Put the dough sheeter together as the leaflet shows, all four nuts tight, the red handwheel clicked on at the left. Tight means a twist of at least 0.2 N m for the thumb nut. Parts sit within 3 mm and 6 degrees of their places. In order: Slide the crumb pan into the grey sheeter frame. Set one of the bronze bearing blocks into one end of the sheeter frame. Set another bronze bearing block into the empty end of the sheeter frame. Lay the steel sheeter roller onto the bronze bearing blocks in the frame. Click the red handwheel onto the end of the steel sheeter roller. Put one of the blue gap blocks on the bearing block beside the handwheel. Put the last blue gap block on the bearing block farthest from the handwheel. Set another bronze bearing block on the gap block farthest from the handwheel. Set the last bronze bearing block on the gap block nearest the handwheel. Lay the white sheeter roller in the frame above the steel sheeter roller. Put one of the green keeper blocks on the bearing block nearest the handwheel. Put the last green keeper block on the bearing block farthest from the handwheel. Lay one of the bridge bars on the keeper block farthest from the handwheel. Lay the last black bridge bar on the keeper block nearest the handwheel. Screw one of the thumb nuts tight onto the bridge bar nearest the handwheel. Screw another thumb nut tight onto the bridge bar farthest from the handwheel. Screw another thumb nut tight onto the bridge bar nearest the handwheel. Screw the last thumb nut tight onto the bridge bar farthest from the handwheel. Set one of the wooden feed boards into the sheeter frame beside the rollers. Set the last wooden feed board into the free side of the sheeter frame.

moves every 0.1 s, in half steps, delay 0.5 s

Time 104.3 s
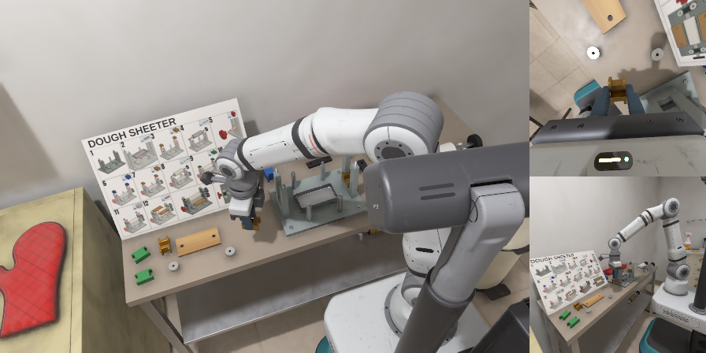C549 R468712395500600499526501597027e541608357

R524456528500538500500
R524458530500538500500
R526462530500536500500
R527464532500536500500
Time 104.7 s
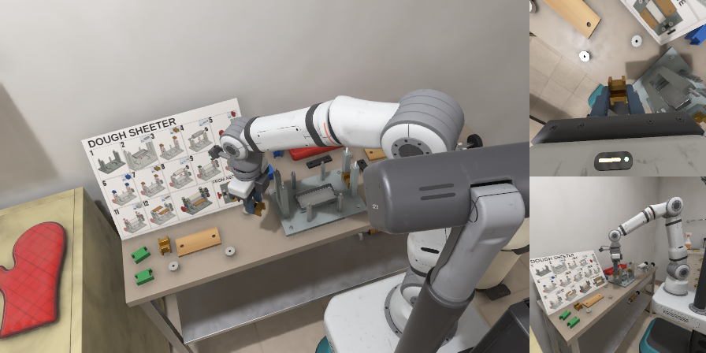C549 R472702399499600499549501587027e546607356

R531470535500536500500
R533482537502536500500
R531496537502536498500
R526520530500532498500
